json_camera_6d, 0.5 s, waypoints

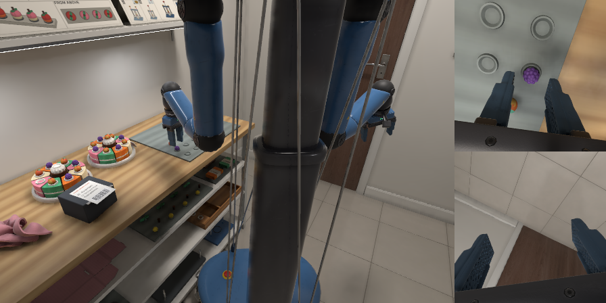R 632 -72 1126, 28 69 67, -96 26 14, 94. L -222 -46 1161, 0 86 51, -51 44 -75, 38. Base. Camera 603, 0 -86 -51
{"right": {"position": [0.632, -0.072, 1.126], "rotation": [0.077, 0.678, -0.732, -0.957, 0.256, 0.137], "gripper": 0.094}, "left": {"position": [-0.222, -0.046, 1.161], "rotation": [0.863, 0.259, -0.434, -0.506, 0.435, -0.745], "gripper": 0.038}, "base": [0.000, 0.000, 0.000]}

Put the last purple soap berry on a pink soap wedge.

{"right": {"position": [0.632, -0.072, 1.126], "rotation": [0.077, 0.677, -0.732, -0.957, 0.256, 0.137], "gripper": 0.094}, "left": {"position": [-0.221, -0.022, 1.174], "rotation": [0.862, 0.258, -0.435, -0.506, 0.435, -0.745], "gripper": 0.017}, "base": [0.000, 0.000, 0.000]}
